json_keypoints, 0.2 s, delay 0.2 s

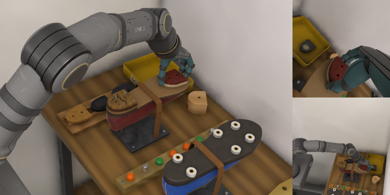R 601 87 144, -10 0 -100, 100 0 -10, 53, tips 12 6 105, 18 72 105, 3 72 105. Base. Camera -43 -575 914, 48 56 -68, 80 -60 6
{"arm": {"points": [613.0, 87.3, 263.0, 564.6, 87.6, 147.3, 637.6, 87.3, 140.0], "thumb": [12.2, 6.4, 104.7], "index": [17.8, 72.0, 105.4], "middle": [3.3, 72.5, 105.1]}, "base": [0.0, 0.0, 0.000]}

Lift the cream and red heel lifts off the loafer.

{"arm": {"points": [613.0, 86.9, 262.7, 563.5, 87.2, 147.0, 638.6, 86.9, 139.5], "thumb": [12.1, 4.7, 104.7], "index": [17.9, 73.7, 105.4], "middle": [3.3, 74.2, 105.3]}, "base": [-0.1, -0.1, 0.000]}
